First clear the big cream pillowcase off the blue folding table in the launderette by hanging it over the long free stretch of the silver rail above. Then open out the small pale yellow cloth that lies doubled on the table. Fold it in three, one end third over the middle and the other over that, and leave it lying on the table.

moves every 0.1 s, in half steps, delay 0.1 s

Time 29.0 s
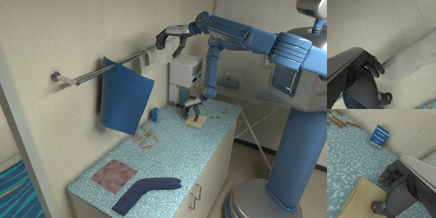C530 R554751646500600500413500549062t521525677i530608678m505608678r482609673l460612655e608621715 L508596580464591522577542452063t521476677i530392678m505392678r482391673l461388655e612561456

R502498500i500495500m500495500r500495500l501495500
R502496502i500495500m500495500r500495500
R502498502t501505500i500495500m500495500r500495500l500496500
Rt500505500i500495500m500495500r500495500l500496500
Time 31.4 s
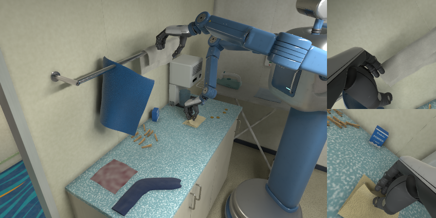C530 R554751646499600500413499549014t520540677i530575679m506576677r482570673l460574655e608621715 L508596580464591522577542452063t521476677i530392678m505392678r482391673l461388655e612561456

Ri499488496
hold
Rt503517496i498487496m501494498
Rt503517496
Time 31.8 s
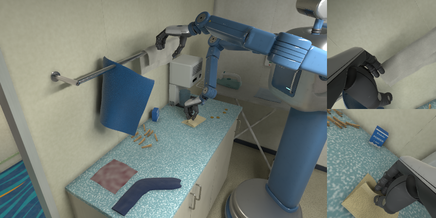C530 R554751646499600500413499549010t520543676i531575679m506575678r482570673l460573655e608621715 L508596580464591522577542452063t521476677i530392678m505392678r482391673l461388655e612561456

Rt503517496i498486495
Rt503518496m500493498
hold
R508496497t502516496
R514484496502500502500
R521470494503502506500t502514497i499487496
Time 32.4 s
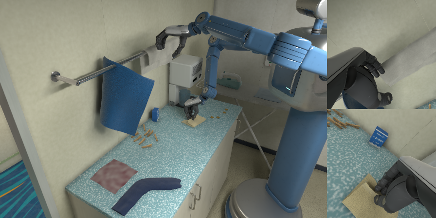C530 R554749646498600501413498549005t521547676i530572679m506573678r482570673l460573655e609620715 L507596580464591522577542452063t521476677i530392678m505392678r482391673l461388655e612561456

R531460486503502508500t502511498i499490497
R542454479505500507500i499492497
R553458472505500509500
R561464467505500509500
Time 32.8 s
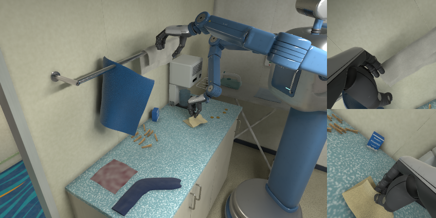C530 R561741643493600504413492549003t521547676i530570678m506574679r482570673l460573655e610620716 L508596580464591522577542452063t521476677i530392678m505392678r482391673l461388655e612561456

R566472462505500509500e477518478
R568480460507500511500m500494498
R570490460508500513500
R572504460510500513500
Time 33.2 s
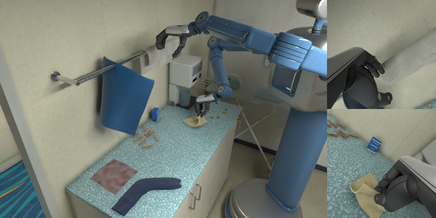C530 R573737636485598508414483548003t521547676i530570678m505573679r482570673l460573655e606626712 L508596580464591522577542452063t521476677i530392678m505392678r482391673l461388655e612561456

R572516462510500515500
R570528462510500517500e457584426
R566538464510500519500
R552536466508500515500e491592437
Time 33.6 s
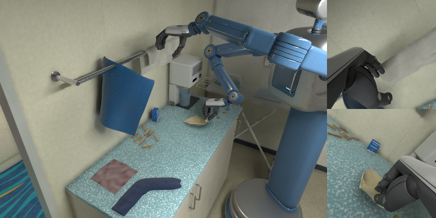C530 R585742629473595514417469546003t521547676i530570678m505573679r482570673l460573655e598642699 L508596580464591522577542452063t521476677i530392678m505392678r482391673l461388655e612561456

R537526470505500509500e528580479
R520514482e558562514
R514508496502500504500e572550532
R509504507503502506500e575542536
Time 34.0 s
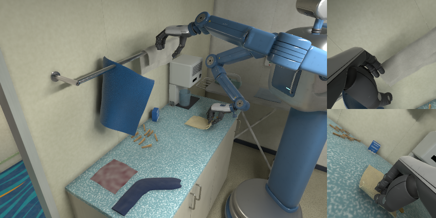C530 R590746625469593517418464545002t521547676i530570678m505573679r482570673l460573655e607656698 L508596580464591522577542452063t521476677i530392678m505392678r482391673l461388655e612561456

R507502505503502506500e561534525
R508504499501500506500e546528515
R509506493e535526506
R511508495502500504500e533526504
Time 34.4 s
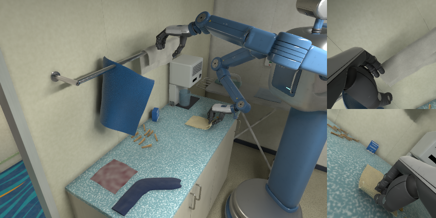C530 R591748625467592519420462545003t521547676i530569678m505573679r482570673l460573655e618663701 L508596580464591522577542452063t521476677i530392678m505392678r482391673l461388655e612561456

R513506494502500504500e536528502
R523506487502500504500e555540502
R530504480500500504500e575552502
R538504478500502504500e584556498
